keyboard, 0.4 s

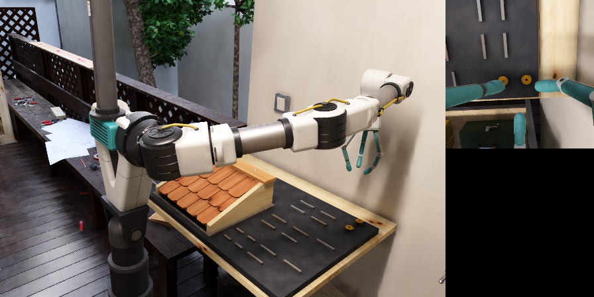R 476 526 1111, -1 100 0, 99 1 12, 45, tips 0 -29 200, 25 14 200, -25 14 199. Base. Camera 764, 1 39 92, 100 -3 0

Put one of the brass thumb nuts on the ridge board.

> d15 f93 s8 e5
